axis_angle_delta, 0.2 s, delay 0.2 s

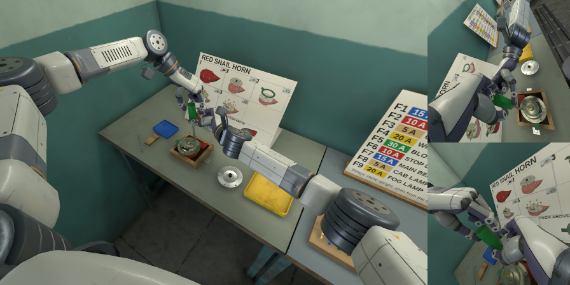R 598 323 165, -4 95 -31, 100 4 0, 12, tips 15 27 124, 15 63 125, 7 45 63, -10 43 56, -22 42 51. L 596 327 207, 0 1 -100, -27 96 0, 24, tips 15 -20 124, 16 -74 126, 6 -44 74, -10 -40 66, -22 -39 60. Base. Head 24 48. Camera 122 33 644, 61 27 -74, 41 -91 0

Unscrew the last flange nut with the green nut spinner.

right position: 0.0 0.0 0.0; gripper: 0.0; thumb: 0.1 1.2 -0.3; index: 0.2 -1.1 -0.4; middle: 0.0 0.0 0.0; ring: 0.0 0.0 0.0; little: 0.1 -0.1 0.0
left position: 0.0 -0.1 0.0; rotation: 0.00 0.00 -1.00 44.1; gripper: 2.5; thumb: 0.0 0.1 0.0; index: 0.0 0.0 0.0; middle: 0.0 0.0 -0.1; ring: 0.0 0.0 0.0; little: 0.0 -0.1 0.0
base: 0.0 0.0 0.0
head: -0.1 0.0
